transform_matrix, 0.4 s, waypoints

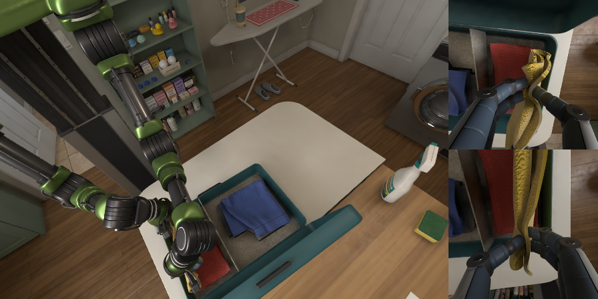R 527 69 167, 3 0 -100, -12 -99 0, 0, tips 0 -5 142, 12 12 145, -12 12 144. L 676 51 167, -4 0 -100, -12 -99 1, 4, tips 0 19 144, 12 -1 146, -12 -3 146. Base. Camera 872 154 895, -53 27 -81, 60 79 -13
right matrix: 0.993 -0.117 0.032 0.527 -0.117 -0.993 -0.005 0.069 0.032 0.001 -0.999 0.167; gripper: 0.000; thumb: 0.000 -0.005 0.142; index: 0.012 0.012 0.145; middle: -0.012 0.012 0.144
left matrix: 0.993 -0.116 -0.037 0.676 -0.116 -0.993 -0.003 0.051 -0.036 0.007 -0.999 0.167; gripper: 0.004; thumb: 0.000 0.019 0.144; index: 0.012 -0.001 0.146; middle: -0.012 -0.003 0.146
base: 0.000 0.000 0.000

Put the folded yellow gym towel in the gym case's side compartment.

right matrix: 0.991 -0.124 0.040 0.527 -0.124 -0.992 0.009 0.071 0.038 -0.014 -0.999 0.122; thumb: 0.000 0.019 0.126; index: 0.012 -0.010 0.133; middle: -0.012 -0.010 0.133
left matrix: 0.992 -0.124 -0.033 0.678 -0.124 -0.992 0.021 0.052 -0.035 -0.017 -0.999 0.123; gripper: 0.000; thumb: 0.000 -0.013 0.127; index: 0.012 0.023 0.132; middle: -0.012 0.021 0.132
